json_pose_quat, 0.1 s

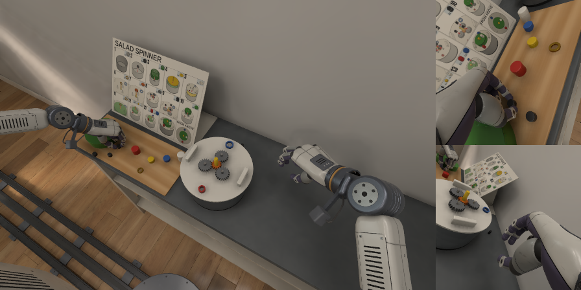R 580 -207 198, 17 30 -94, 47 81 35, 27, tips 15 26 124, 24 68 126, 6 68 125, -9 40 66, -21 39 60. L 475 392 22, -1 0 -100, -77 64 0, 3, tips 15 -33 124, 16 -59 125, 6 -44 71, -10 -40 63, -21 -39 57. Base. Camera 241 -194 753, 47 29 -83, 49 -87 -2
{"right": {"position": [0.580, -0.207, 0.198], "rotation": [0.045, 0.256, 0.951, 0.170], "gripper": 0.027, "thumb": [0.015, 0.026, 0.124], "index": [0.024, 0.068, 0.126], "middle": [0.006, 0.068, 0.125], "ring": [-0.009, 0.040, 0.066], "little": [-0.021, 0.039, 0.060]}, "left": {"position": [0.475, 0.392, 0.022], "rotation": [0.003, 0.423, -0.906, 0.001], "gripper": 0.003, "thumb": [0.015, -0.033, 0.124], "index": [0.016, -0.059, 0.125], "middle": [0.006, -0.044, 0.071], "ring": [-0.010, -0.040, 0.063], "little": [-0.021, -0.039, 0.057]}, "base": [0.000, 0.000, 0.000]}

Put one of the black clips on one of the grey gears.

{"right": {"gripper": 0.026, "thumb": [0.015, 0.025, 0.124], "middle": [0.006, 0.068, 0.126]}, "left": {"position": [0.475, 0.392, 0.027], "gripper": 0.000, "thumb": [0.016, -0.045, 0.120], "index": [0.017, -0.048, 0.121], "middle": [0.006, -0.043, 0.069], "ring": [-0.010, -0.040, 0.061], "little": [-0.020, -0.040, 0.054]}}
